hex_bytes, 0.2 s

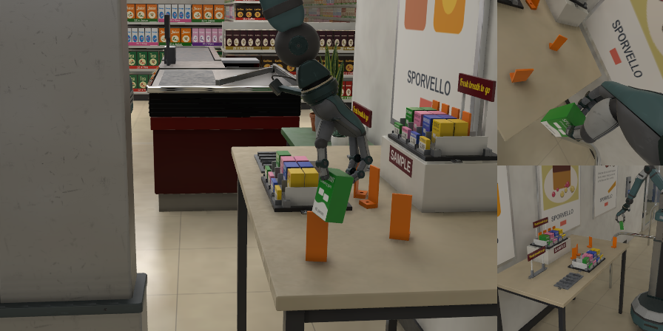R 158 279 1075, -11 96 -26, 92 20 33, 32, tips 15 23 125, 21 69 125, 4 70 125. Base. Camera 1348, 0 24 97, 100 -1 0

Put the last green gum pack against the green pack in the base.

7F47FB7FC7E77AA7C0D27800800800800800800800800800800800800
